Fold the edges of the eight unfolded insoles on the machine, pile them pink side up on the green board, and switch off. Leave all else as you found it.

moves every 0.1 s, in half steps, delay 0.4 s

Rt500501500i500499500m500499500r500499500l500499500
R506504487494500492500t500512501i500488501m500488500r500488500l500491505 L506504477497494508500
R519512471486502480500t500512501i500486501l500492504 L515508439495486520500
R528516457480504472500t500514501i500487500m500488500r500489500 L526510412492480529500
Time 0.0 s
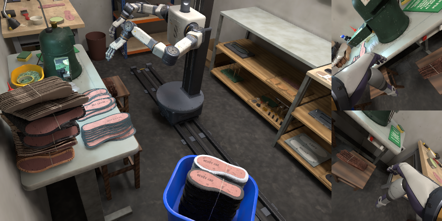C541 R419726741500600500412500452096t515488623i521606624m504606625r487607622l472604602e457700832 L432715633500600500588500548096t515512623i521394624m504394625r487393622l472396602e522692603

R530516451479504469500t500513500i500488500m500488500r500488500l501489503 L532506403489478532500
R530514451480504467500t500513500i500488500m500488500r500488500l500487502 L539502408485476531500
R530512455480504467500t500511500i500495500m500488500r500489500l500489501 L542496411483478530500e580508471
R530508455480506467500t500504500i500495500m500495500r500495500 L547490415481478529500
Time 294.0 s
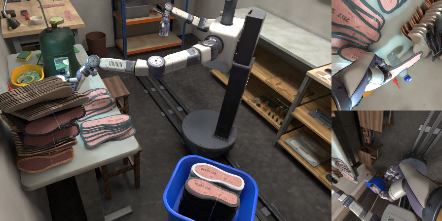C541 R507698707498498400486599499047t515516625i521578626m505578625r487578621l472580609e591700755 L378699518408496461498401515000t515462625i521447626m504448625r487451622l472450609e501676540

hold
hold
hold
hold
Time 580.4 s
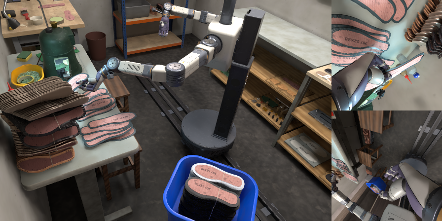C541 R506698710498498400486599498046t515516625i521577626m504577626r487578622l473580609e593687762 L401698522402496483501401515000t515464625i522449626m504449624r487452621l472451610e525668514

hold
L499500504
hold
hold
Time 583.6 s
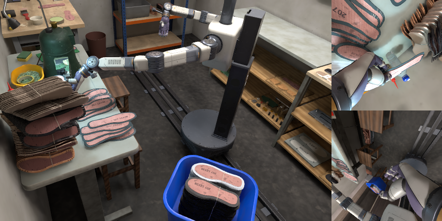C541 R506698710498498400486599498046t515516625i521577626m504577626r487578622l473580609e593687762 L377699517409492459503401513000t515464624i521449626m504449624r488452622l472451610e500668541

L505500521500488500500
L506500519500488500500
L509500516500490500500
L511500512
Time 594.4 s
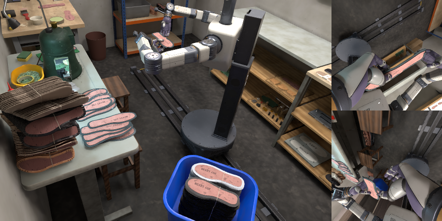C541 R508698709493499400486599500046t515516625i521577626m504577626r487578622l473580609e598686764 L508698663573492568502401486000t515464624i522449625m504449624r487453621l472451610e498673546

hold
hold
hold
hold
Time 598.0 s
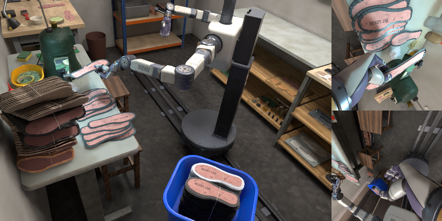C541 R508698709493499400486599500046t515516625i521577626m504577626r487578622l473580609e598686764 L416694556408494538510401508000t515464624i522449625m504449624r488453622l472451610e536667507

L472508435500474500500
hold
R502500501 L500500500
hold
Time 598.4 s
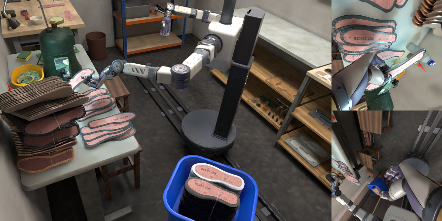C541 R508698709493499400486599500046t515516625i521577626m504577626r487578622l473580609e598686764 L403697527400495505506401510000t515464624i521449625m504449624r488453622l472451610e530668511

hold
hold
hold
hold
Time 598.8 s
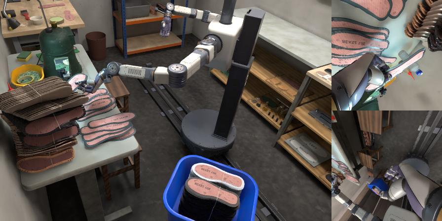C541 R508698709493499400486599500046t515516625i521577626m504577626r487578622l473580609e598686764 L401698522400495497505401511000t515464624i521449625m504449624r488453622l472451610e528669512

hold
hold
L476500490499498502500
L452500479
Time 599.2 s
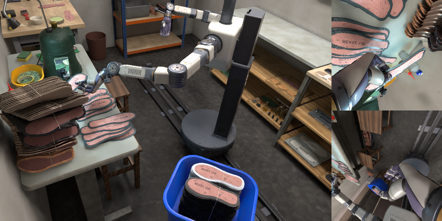C541 R508698709493499400486599500046t515516625i521577626m504577626r487578622l473580609e598686764 L401698522400495497505401511000t515464624i521449625m504449624r488453622l472451610e528669512

L437502474497498503500
L437502474497498503500
L438502476497496503500
L440500479499494502500
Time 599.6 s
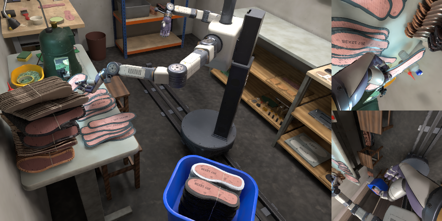C541 R509698709493499400486599500046t515516625i521577626m504577626r487578622l473580609e598686764 L399698521400494497505401511000t515464624i521449625m504449624r488453621l472451610e527669512

L449500489499492502500
L459500496499490502500
L466500501500488500500
L470498502500488500500
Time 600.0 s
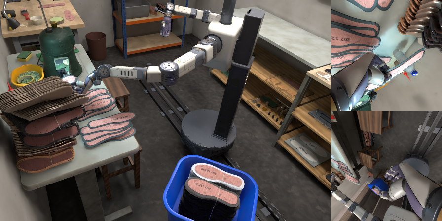C541 R508698709493499400486599500046t515516625i521577626m504577626r487578622l473580609e598686764 L385698516400492495507401513000t515464624i521449625m504449624r488453621l472451610e514672523

L483500507500486500500
L498500512500486500500
L508500513500486500500
L509500512500486500500
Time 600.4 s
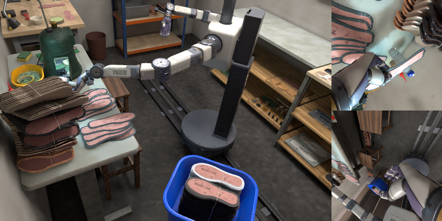C541 R508698709493499400486599500046t515516625i521577626m504577626r487578622l473580609e598686764 L378698514401492489507401514000t515464624i521449625m504449624r488453621l472451610e507673531

L507504511500488500500
L505508510500490500500t500489497
L506510508500490500500
L507506511500488500500
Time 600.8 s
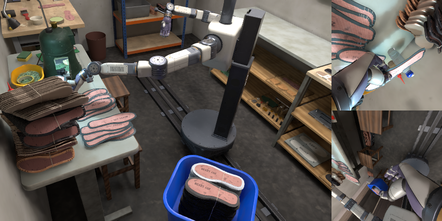C541 R508698709493499400486599500046t515516625i521577626m504577626r487578622l473580609e598686764 L376698516402492480505401514000t515464624i521449625m504449624r488453621l472451610e505672535

L510502514500486500500
L511498518500482500500
L512498519500478500500
L514500522500476500500
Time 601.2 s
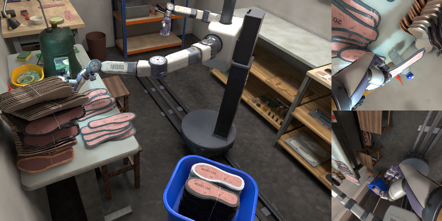C541 R508698709493499400486599500046t515516625i521577626m504577626r487578622l473580609e598686764 L378700518404492473504401515000t515464624i521449625m504449624r488453621l472451610e504673535

L516500522500474500500
L516500522500474500500
L512500519500482500500
L510502514
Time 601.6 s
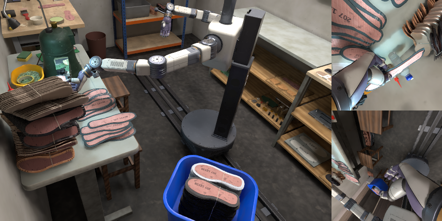C541 R508698709493499400486599500046t515516625i521577626m504577626r487578622l473580609e598686764 L380700520408492461502401515000t515464624i521449625m504449623r488453621l472451610e503672537

L511500504
L513502498498502499500
L511500493498510499500
L504502489500520500500e523492464
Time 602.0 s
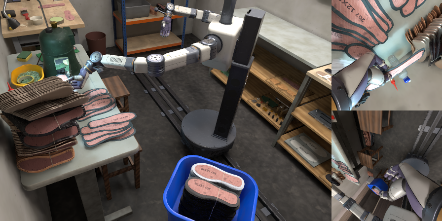C541 R508698709493499400486599500046t515516625i521577626m504577626r487578622l473580609e598686764 L384700524416492447500401515000t515465624i521449625m504449623r488453621l472451610e501673540

L496502488500528500500
L492500487500530500500
L491500488500532500500
L490500492500532500500
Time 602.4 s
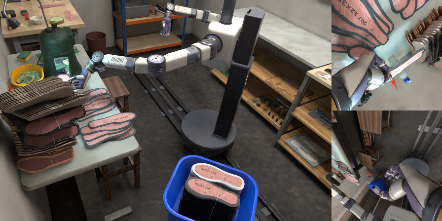C541 R508698709493499400486599500046t515516625i521577626m504577626r487578622l473580609e598686764 L385700524414492449500401516000t515465624i521449625m504449623r488453621l472451610e503672537

L491502495500532500500
L493500495500530500500
L496500499500526500500
L498498499500522500500
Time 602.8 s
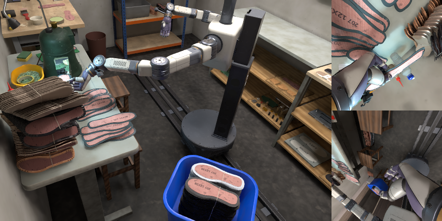C541 R508698709493499400486599500046t515516625i521577626m504577626r487578622l473580609e598686764 L384700523405492469504401515000t515465625i521450625m504449623r488453621l472451610e509671529

L501500504500520500500
L503500503500518500500
L506502508500516500500
L507500509500514500500
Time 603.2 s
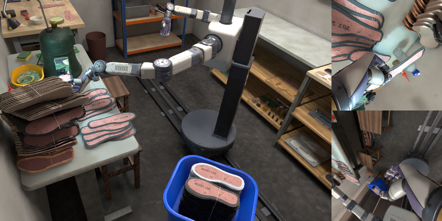C541 R508698709493499400486599500046t515516625i521577626m504577626r487578622l473580609e598686764 L382700522401492486506401514000t515465625i521450625m504449623r488454621l472451610e511671527

L507500511500514500500
L507498511500514500500t500488496i499508497r500501500
L505500515498514499500
L504500512498514499500
